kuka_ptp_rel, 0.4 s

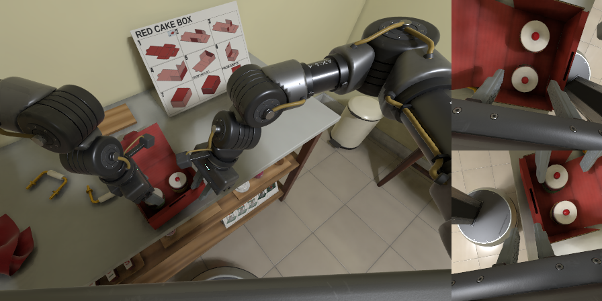R joints 91 9 -99 118 -56 -3 71, 357 54 96, -14 41 -90, 81 57 13, 25. L joints 99 34 -112 142 -65 -19 140, 374 184 76, 14 -18 -97, -79 -61 0, 74. Torso joints 741. Base. Camera 122 -2 587, 59 -2 -81, -4 -100 0

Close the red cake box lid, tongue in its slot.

R: PTP_REL {A1 -0.61, A2 -0.23, A3 -0.39, A4 -0.44, A5 0.12, A6 -0.54, A7 -0.50}
L: PTP_REL {A1 2.38, A2 4.14, A3 1.21, A4 -0.73, A5 0.26, A6 3.68, A7 -4.18}
L: GRIP(33.9)
